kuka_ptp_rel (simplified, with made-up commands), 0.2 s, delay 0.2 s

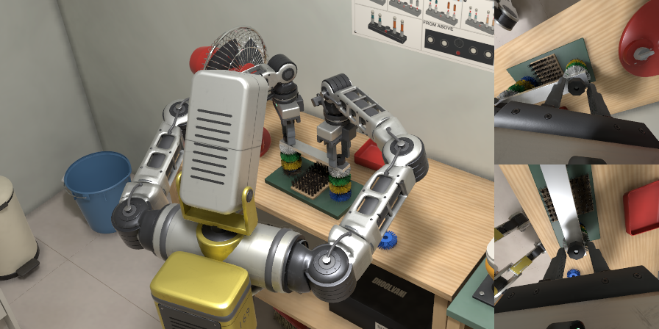R joints 107 17 -98 70 -73 93 -18, 518 -74 145, 0 0 -100, 94 -34 0, 42. L joints 104 10 -97 50 103 -96 -12, 571 88 144, 0 0 -100, 79 62 0, 42. Torso joints 237. Base. Camera -787 -562 1247, 68 40 -62, 42 -90 -11

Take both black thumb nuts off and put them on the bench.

R: PTP_REL {A1 0.27, A2 -0.15, A3 -0.42, A4 -0.03, A5 0.36, A6 -0.29, A7 6.80}
L: PTP_REL {A1 0.39, A2 -0.01, A3 -0.92, A4 -0.07, A5 0.92, A6 0.35, A7 -7.31}
